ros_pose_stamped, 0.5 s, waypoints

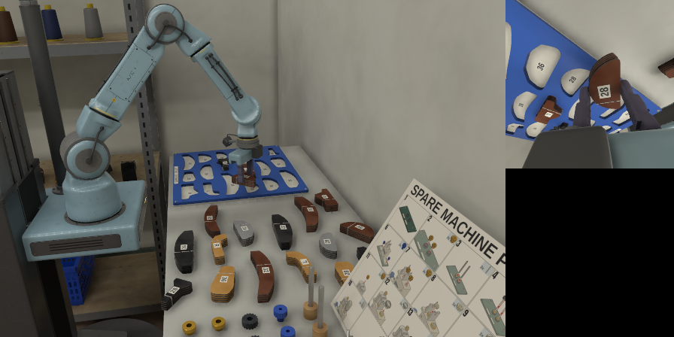R 513 61 858, 0 0 -100, -65 -76 0, 39. Base. Camera 350 -1164 1367, 13 92 -37, 99 -15 -3
pose: {position: {x: 0.5131, y: 0.0609, z: 0.8582}, orientation: {x: 0.939, y: -0.344, z: 0.001, w: 0.002}}
gripper: {position: 0.0389}
base: {forward: 0.0000, left: 0.0000, turn_left: 0.000}

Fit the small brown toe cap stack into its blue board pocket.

pose: {position: {x: 0.5418, y: 0.0968, z: 0.8563}, orientation: {x: 0.759, y: -0.651, z: 0.000, w: 0.001}}
gripper: {position: 0.0291}
base: {forward: 0.0000, left: -0.0001, turn_left: 0.000}
